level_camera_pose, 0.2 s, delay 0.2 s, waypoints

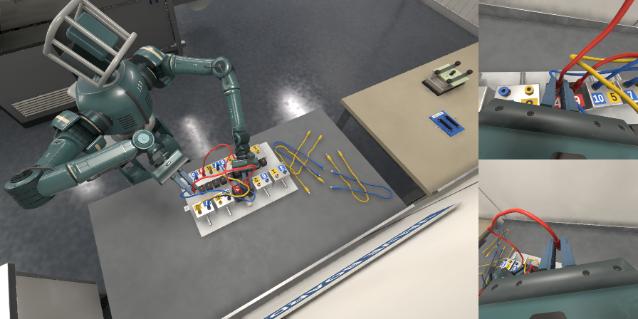R -139 723 306, 70 45 -56, -63 1 -78, 11. L 54 982 431, 17 55 -82, -98 1 -20, 11. Base. Camera 1955, 1 87 50, 100 -1 0
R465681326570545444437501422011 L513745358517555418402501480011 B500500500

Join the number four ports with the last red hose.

R466681326570546445438501421000 L514748358516558420402501480000
